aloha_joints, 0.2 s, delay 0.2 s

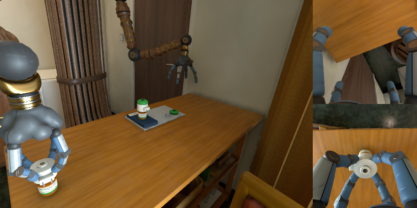R joints 85 65 -106 69 71 -67 -121, 527 -733 91, 0 0 -100, -38 92 0, 49, tips 0 -33 178, 35 0 178, 0 35 178, -34 1 178. L joints -2 11 11 103 -2 -113 81, 599 305 156, 0 0 -100, 0 -100 0, 195, tips 0 110 179, 110 0 179, 0 -110 179, -110 0 179. Torso joints 567. Base. Camera 953 -932 427, -39 85 -36, 90 43 4
[-0.037, 0.191, 0.189, 1.792, -0.039, -1.979, 1.405, 1.00, 0.000, 0.110, 0.179, 0.110, 0.000, 0.179, 0.000, -0.110, 0.179, -0.110, 0.000, 0.179, 1.477, 1.142, -1.852, 1.201, 1.247, -1.172, -2.113, 0.25, 0.000, -0.033, 0.178, 0.035, 0.000, 0.178, 0.000, 0.035, 0.178, -0.034, 0.001, 0.178, 0.567, 0.000, 0.000, 0.000]

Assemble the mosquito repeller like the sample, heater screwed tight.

[-0.039, 0.194, 0.187, 1.789, -0.041, -1.980, 1.409, 1.00, 0.000, 0.110, 0.179, 0.110, 0.000, 0.179, 0.000, -0.110, 0.179, -0.110, 0.000, 0.179, 1.487, 1.037, -1.716, 1.167, 1.113, -1.247, -1.814, 0.17, 0.000, -0.003, 0.161, -0.007, 0.000, 0.152, -0.001, -0.009, 0.151, 0.009, 0.000, 0.152, 0.567, 0.000, 0.000, 0.000]
